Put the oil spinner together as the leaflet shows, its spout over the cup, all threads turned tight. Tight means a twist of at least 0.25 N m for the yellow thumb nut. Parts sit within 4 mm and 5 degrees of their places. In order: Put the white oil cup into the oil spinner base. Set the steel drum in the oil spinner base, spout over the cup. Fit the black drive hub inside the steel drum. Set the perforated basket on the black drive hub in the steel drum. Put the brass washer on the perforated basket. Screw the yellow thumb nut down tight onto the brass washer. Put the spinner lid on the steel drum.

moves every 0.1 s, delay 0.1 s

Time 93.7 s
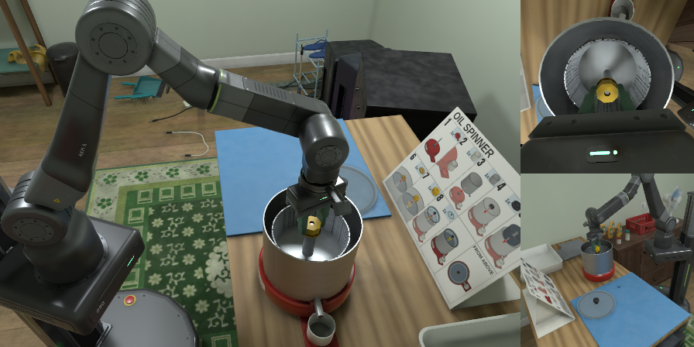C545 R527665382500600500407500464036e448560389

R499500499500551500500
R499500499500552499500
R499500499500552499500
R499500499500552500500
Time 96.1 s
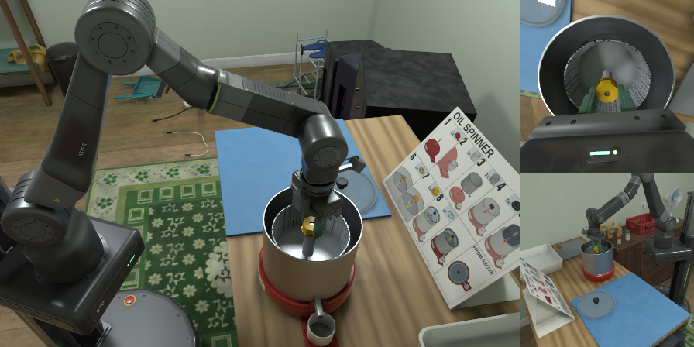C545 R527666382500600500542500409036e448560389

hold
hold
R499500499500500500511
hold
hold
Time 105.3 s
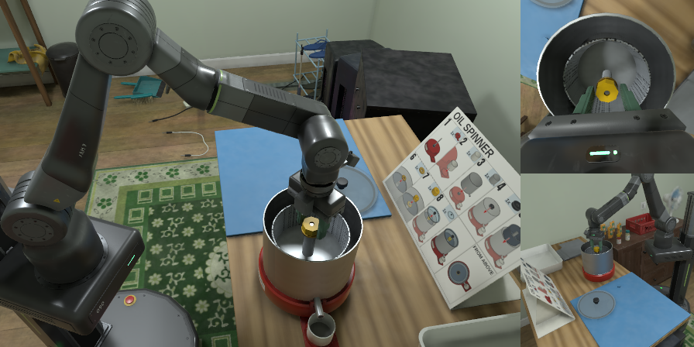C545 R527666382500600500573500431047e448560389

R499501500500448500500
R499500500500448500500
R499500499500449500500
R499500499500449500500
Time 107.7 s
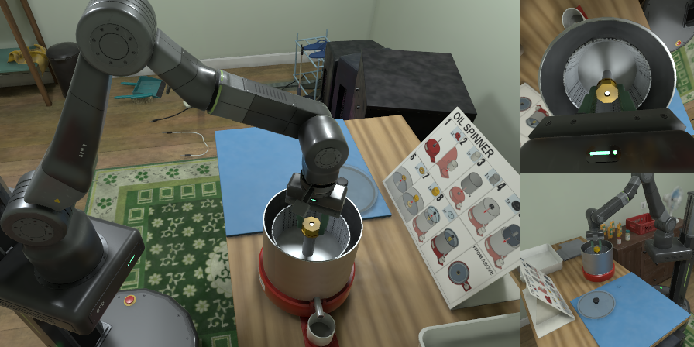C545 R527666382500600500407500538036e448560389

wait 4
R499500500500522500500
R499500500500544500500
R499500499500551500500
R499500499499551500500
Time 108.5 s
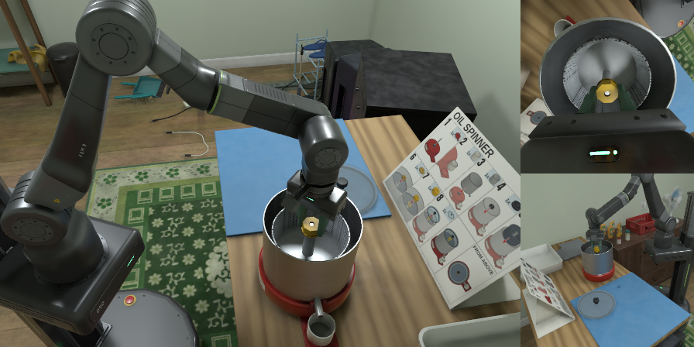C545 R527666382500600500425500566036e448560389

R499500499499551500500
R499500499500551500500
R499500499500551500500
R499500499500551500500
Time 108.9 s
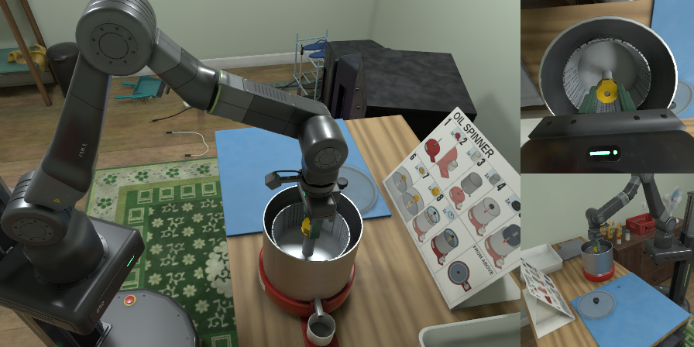C545 R527666382500600500492500600036e448560389

R499500499500551500500
R499500499500551500500
R499500499500551500500
R499500499500551500500
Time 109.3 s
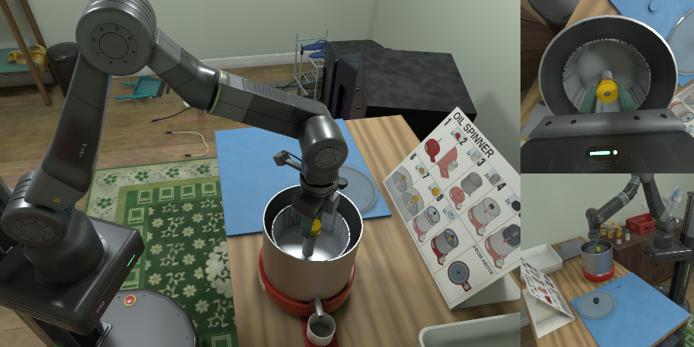C545 R527666382500600500565500576036e448560389

R499500499500551500500
R499500499500549500500
R499500499500539500500
R499500499500529500500
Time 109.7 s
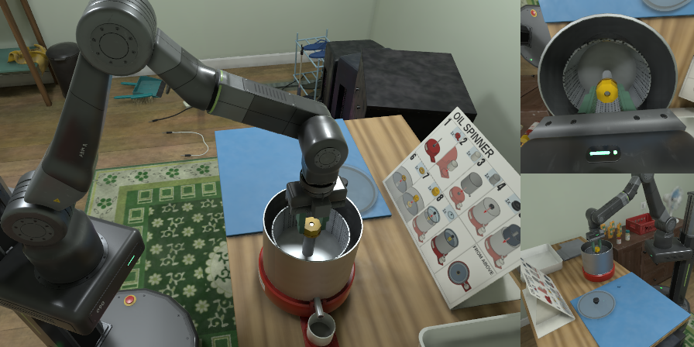C545 R527666382500600500600500503036e448560389

R499500499500524500500
R499500499500523500500
R499500499500523500500
R499500499500523500500
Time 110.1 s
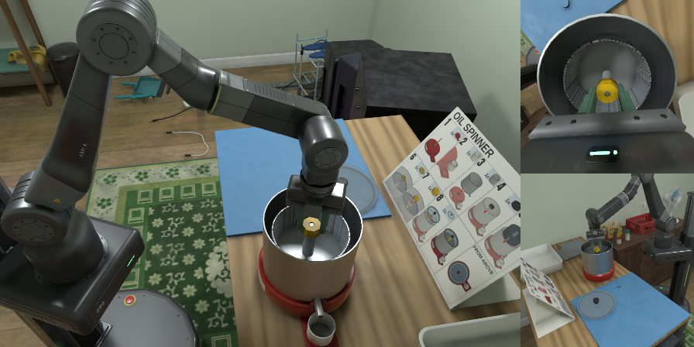C545 R527666382500600500596500471036e448560389

R499500499500523500500
R499500499500522500500
R499500499500515500500
hold
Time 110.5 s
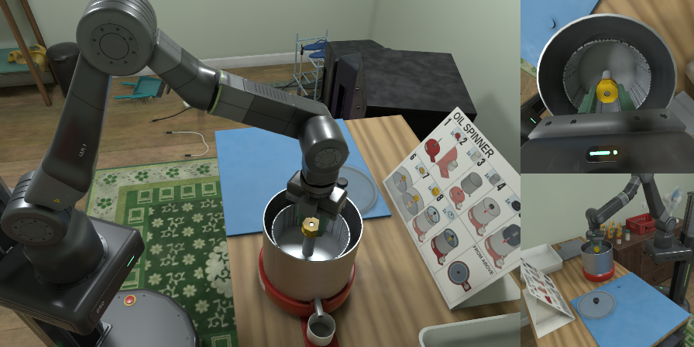C545 R527666382500600500582500442036e448560389

hold
R499500499500503500513
hold
hold
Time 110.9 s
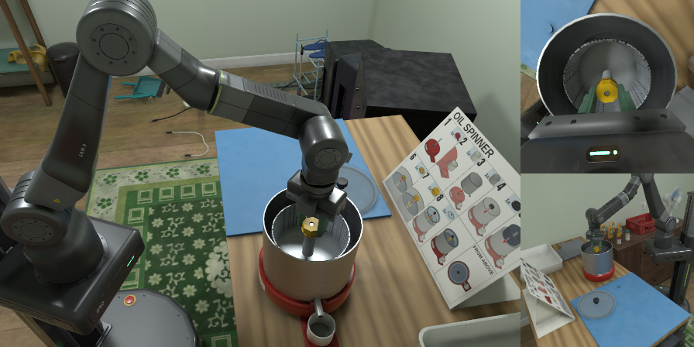C545 R527666382500600500579500439041e448560389

hold
hold
hold
R499491500
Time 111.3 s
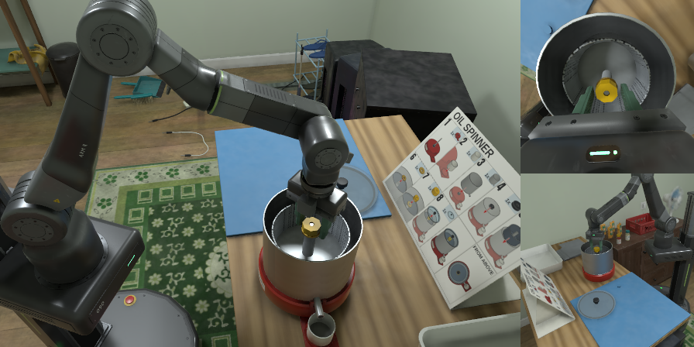C545 R527666382500600500578500437049e448560389

R499480501
R500469504
R503466510501500499507
R508474519503500497500
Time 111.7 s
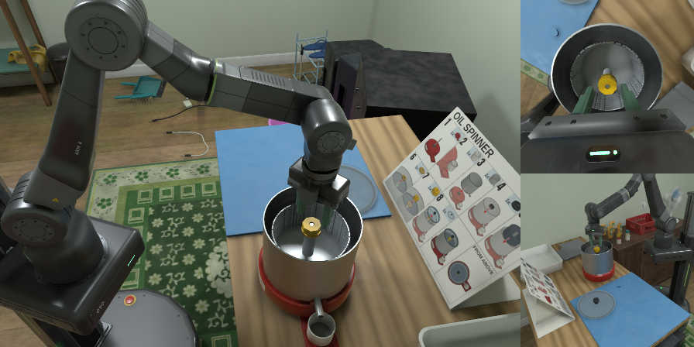C545 R528656383500600500578500437049e445558389

R512486528505499496500
R517495537507499495500
R520500545508499494500
R522505548508499493500
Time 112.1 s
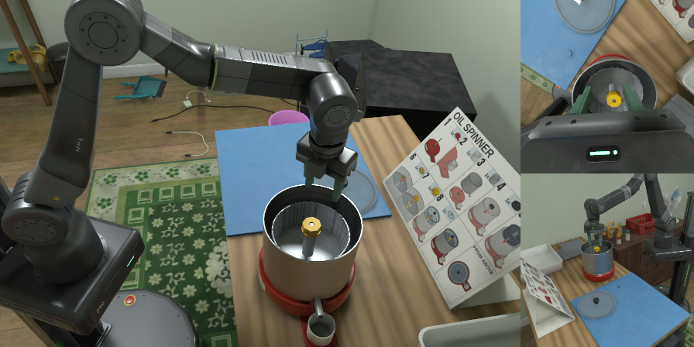C545 R534650397507599509578500438056e444557392

R522510549509500493500
R521517548510500493500
R521522546510499492500
R520528543510499492500
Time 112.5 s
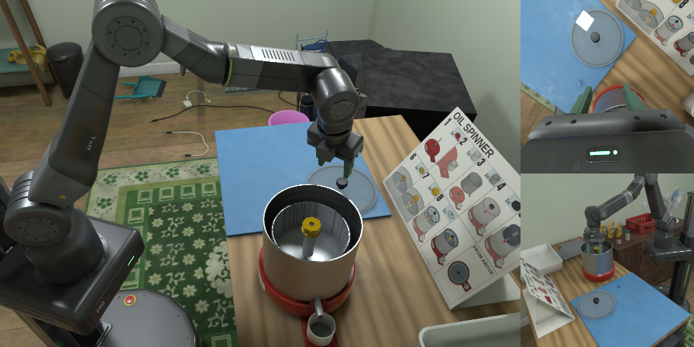C545 R544656419516596522579501439056e449561398

R518532540510499492500
R516536536509499493500
R515539533509500493500
R515541532509500493500
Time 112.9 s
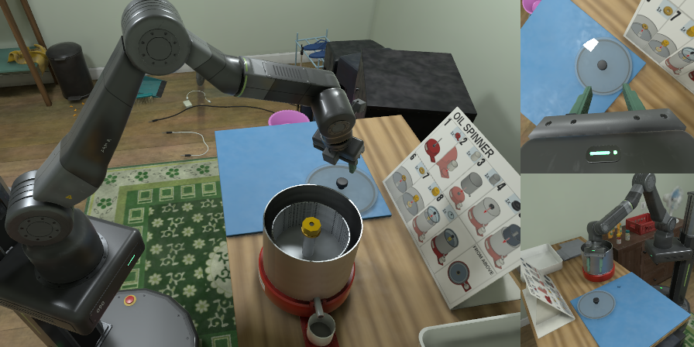C545 R552670436526590535580501440056e457569405

R514540531508499493500
R512536527507499494500
R509530522507500495500
R507521515505500496500
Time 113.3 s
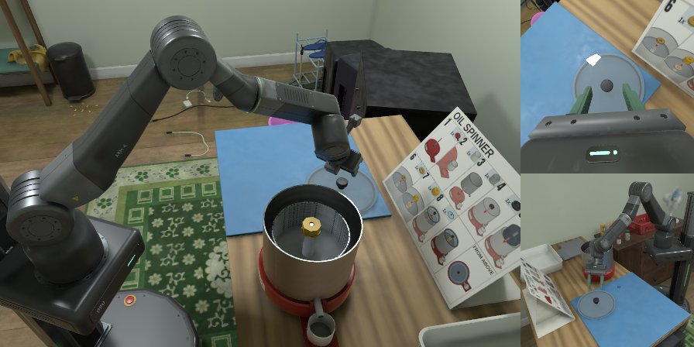C545 R559688451534582546580501440056e467582412

R504513509503500497500
R501507504
hold
hold
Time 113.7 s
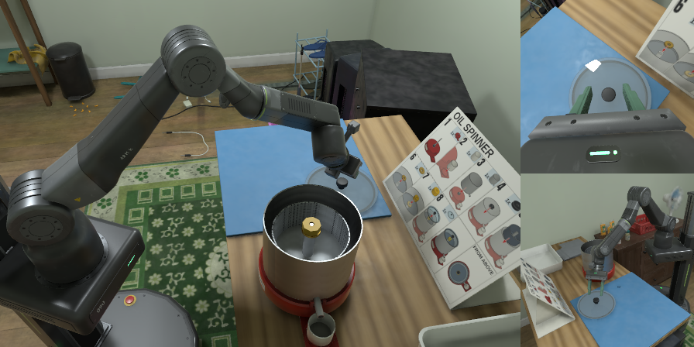C545 R561692454536580548580500440056e469584413

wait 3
R499509499
R499518499
R500522499
R500521499
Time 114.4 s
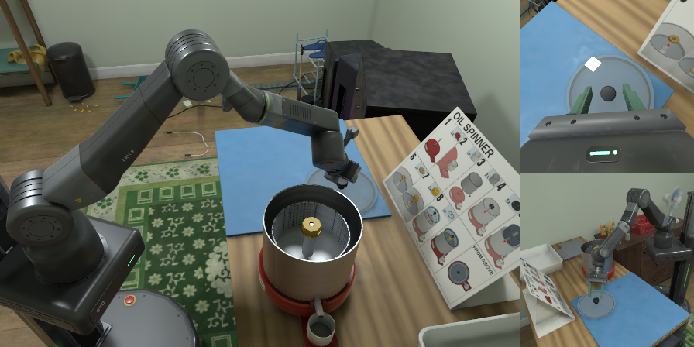C545 R561697453536580548580500440056e470587413

R498519499
R499513499
R499507500
hold
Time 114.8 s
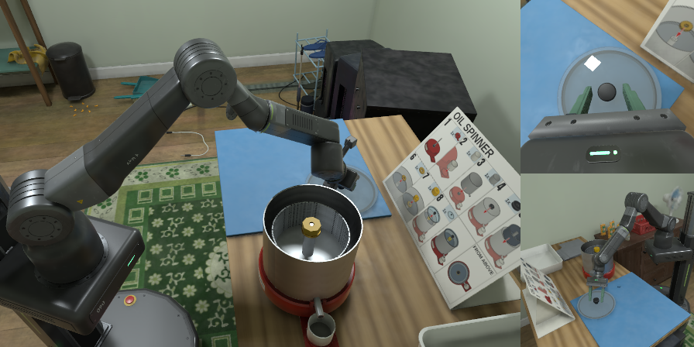C545 R561704453536580548580500440056e473591414

hold
R498499499501500500460
R499500499501500500460
R499500499500500500460
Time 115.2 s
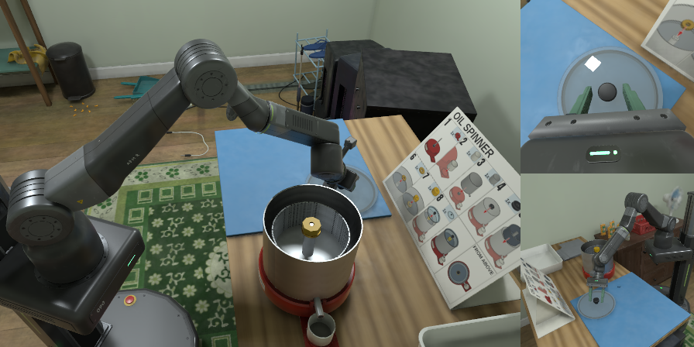C545 R561704453536580549580501440056e474592414

hold
R499499500500500500462
hold
R499500499
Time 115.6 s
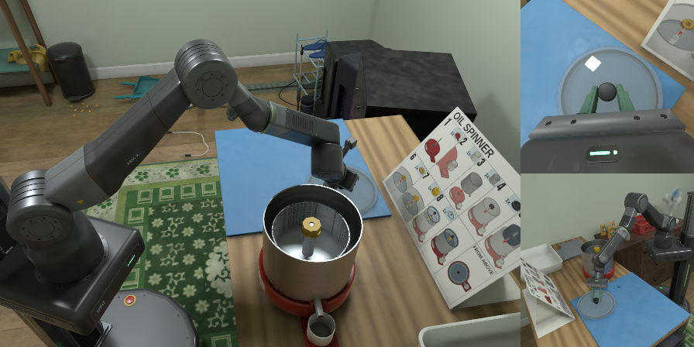C545 R561704454535580549580501440033e474592414

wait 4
R499490499
R499478499
R498463498500500499500
R496453496
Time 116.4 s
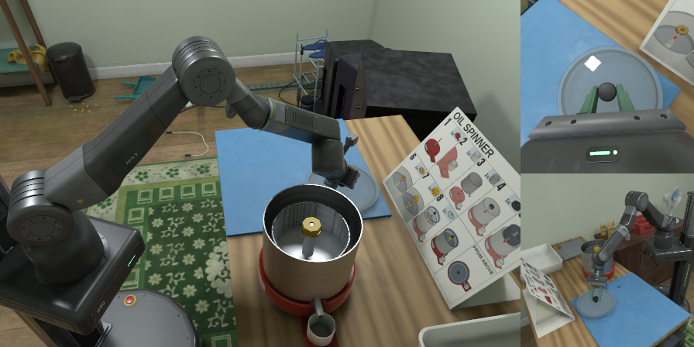C545 R561700453535580549580501440033e472589413

R494448490500502500500
R493448485500503500500
R492449483500503500500
R491450482500503500500
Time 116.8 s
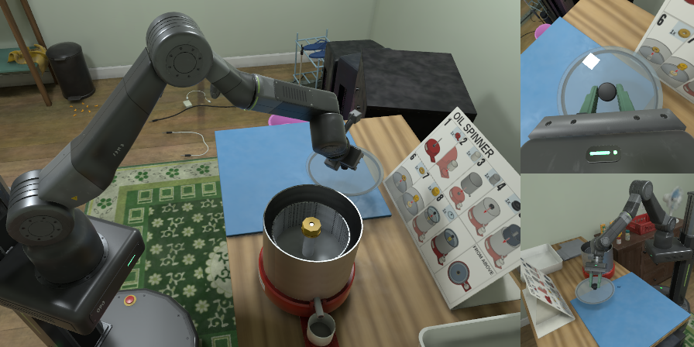C545 R559675449537580548578500438033e460573408

R490451479500503500500
R488453475500503500500
R485457470500504500500
R483462465500504500500
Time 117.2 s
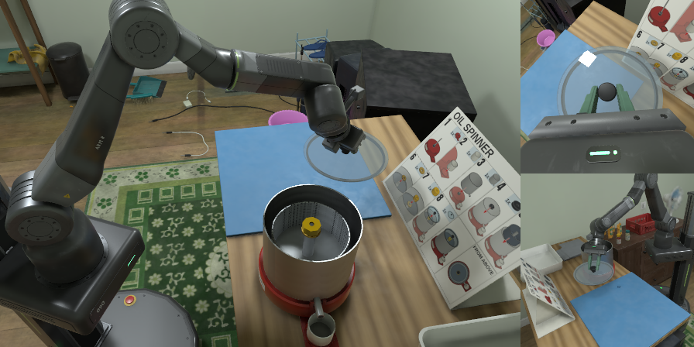C545 R555657440539580546576500435033e451564403

R480470460500504500500
R478477456500504500500
R477485453500504500500
R477492452500504500500
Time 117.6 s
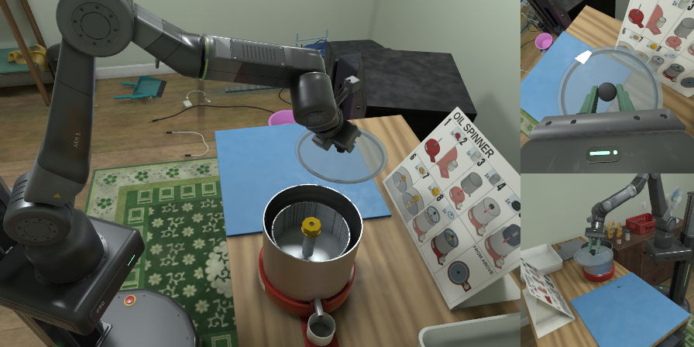C545 R546642420542580543571500429033e436553392

R476499451500503500500
R476502451500503500500
R476504451500503500500
R477506453500503500500
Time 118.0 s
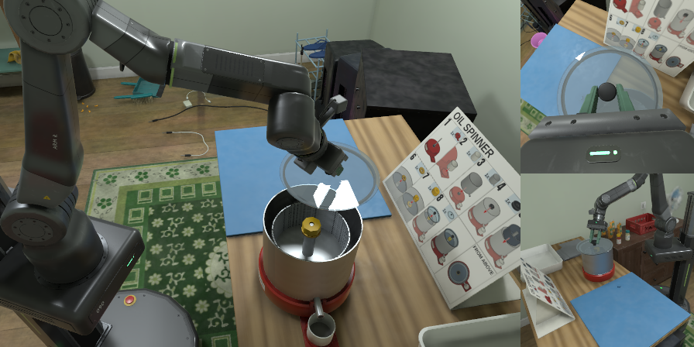C545 R537641402544580541567501426033e429549385

R481511461500503500500
R486516472499502500500
R492518485
R496515495
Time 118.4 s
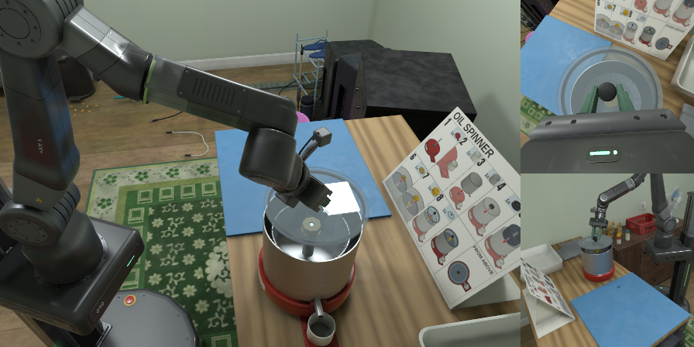C545 R529646385546580539565500424033e426548380

R498509500
hold
hold
hold
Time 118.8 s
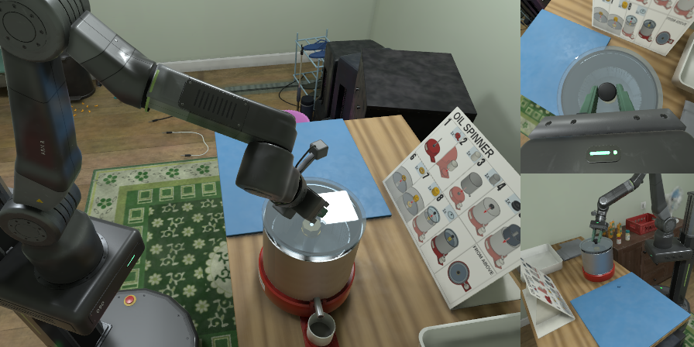C545 R528650383546580539564500424033e428549379

hold
R499504500
R499507499
R499508499
R499507500
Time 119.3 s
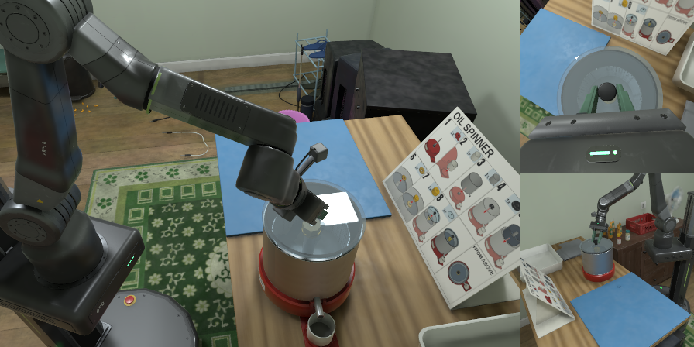C545 R528652383546580539564500424033e429549379

R498507500
R498506500
hold
hold
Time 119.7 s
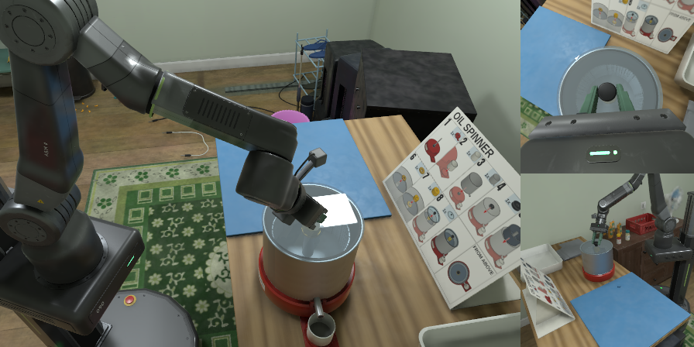C545 R528655383546580539564500424033e430550379

hold
R499501500500500500515
hold
hold
hold
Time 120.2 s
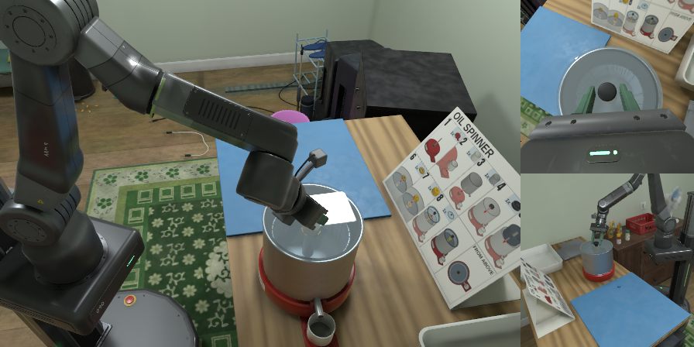C545 R528655383546580539564501424048e430550379

hold
R499500500
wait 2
R497493498
R494485496
R490474493
R488466491
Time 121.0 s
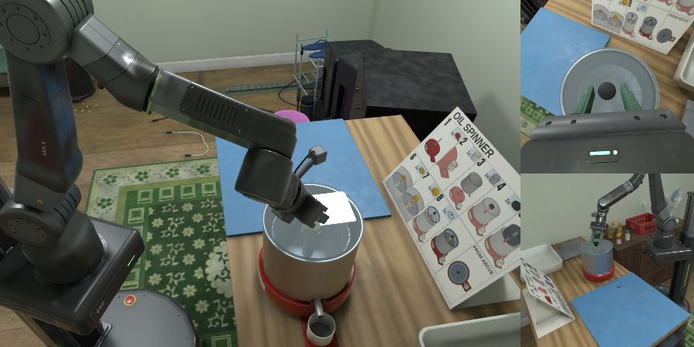C545 R527652382546580539564500424048e428549379

R486460489
R485458489
R485458488
R486460489
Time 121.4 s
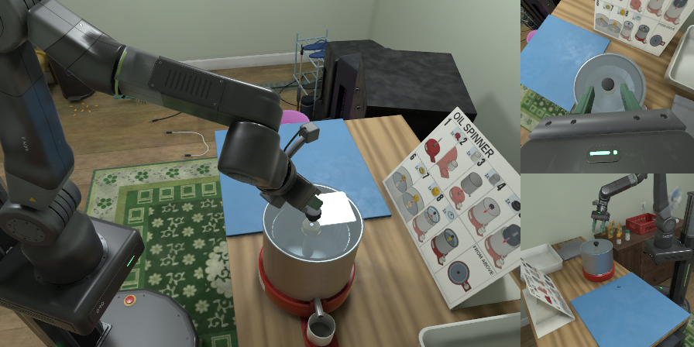C545 R522634378546580539564500423048e415545379

R488466490
R490473492
R493481495
R495488497
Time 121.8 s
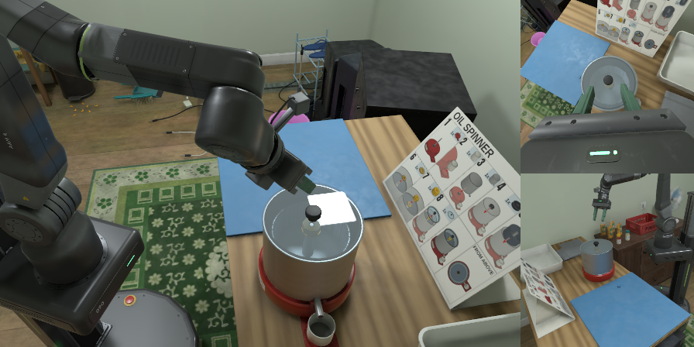C545 R517619373546580539564500424048e406542379

R497494498
hold
hold
hold
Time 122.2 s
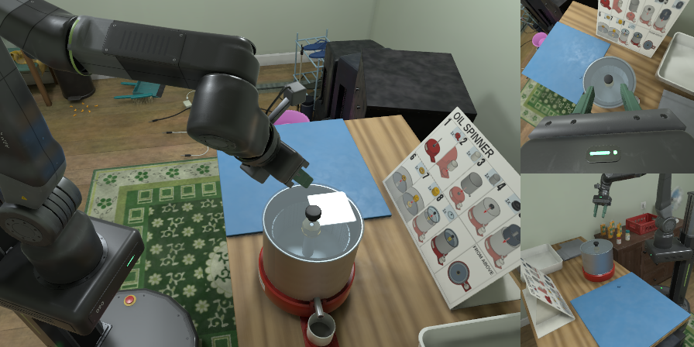C545 R515615372546580539564501424048e404542379

hold
hold
hold
R500501501
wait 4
